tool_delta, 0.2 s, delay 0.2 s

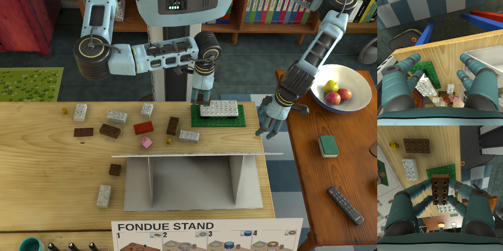R 72 886 714, -1 100 0, 16 0 99, 27, tips 19 -21 130, 19 22 131, -19 22 130, -19 -21 130. L 281 920 638, -20 98 3, -17 0 -98, 72, tips 19 44 131, 19 -44 131, -19 -44 131, -19 43 131. Base. Camera 1001, 3 83 56, 100 -4 0

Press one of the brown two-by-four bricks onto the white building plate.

R437533525500499480485t500507498i500488496m500488497r500511497 L500500500500500500501t500500500i500500500m500500500r500501500
